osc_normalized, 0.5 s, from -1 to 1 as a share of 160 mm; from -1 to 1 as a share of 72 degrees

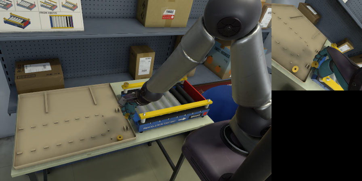R 397 259 115, -2 -1 -100, 99 12 -2, 20, tips 15 28 124, 24 62 126, 6 63 125, -10 43 56, -22 42 51. Base. Camera -156 539 710, 71 -38 -59, -39 -91 13

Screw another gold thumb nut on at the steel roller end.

[-0.035, -0.151, 0.095, 0.003, -0.005, 0.290, 0.90, 0.000, 0.000, 0.000, 0.000, 0.000, 0.000, 0.000, 0.000, 0.000, 0.000, 0.000, 0.000, 0.000, 0.000, 0.000, 0.000, 0.000, 0.000]
